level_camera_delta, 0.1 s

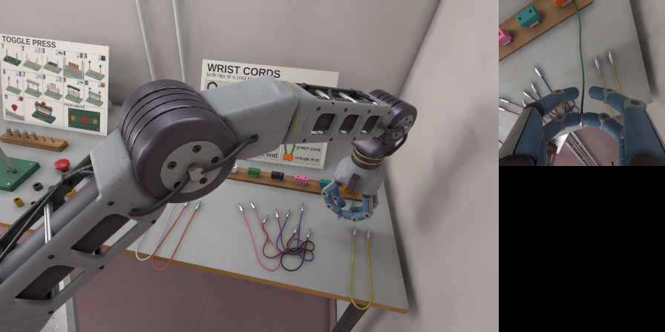R 240 518 423, -4 100 -5, 80 1 -60, 13, tips 18 -11 141, 18 18 142, -18 9 131, -18 -9 131. Camera 622, 2 67 74, 100 -3 0

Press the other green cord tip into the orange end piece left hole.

R500500500500500500505t500500500i500505503m500472477r500528477
